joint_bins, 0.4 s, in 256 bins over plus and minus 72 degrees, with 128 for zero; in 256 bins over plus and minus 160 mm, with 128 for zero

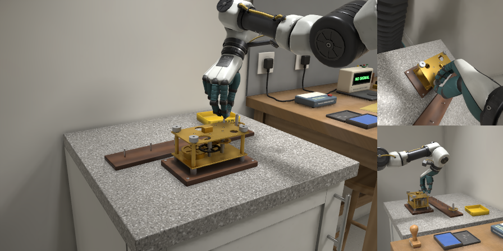R joints 53 34 45 58 -110 -97, 503 -447 990, 0 0 -100, 11 99 0, 12, tips 15 32 124, 24 61 126, 6 58 125, -10 43 56, -22 41 51. Torso joints 440. Base. Camera 198 306 1227, 45 -83 -32, -88 -48 0

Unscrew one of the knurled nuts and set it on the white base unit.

124 129 136 132 129 137 0 128 128 128 128 128 128 128 128 128 128 128 128 128 128 128 128 128 128 128
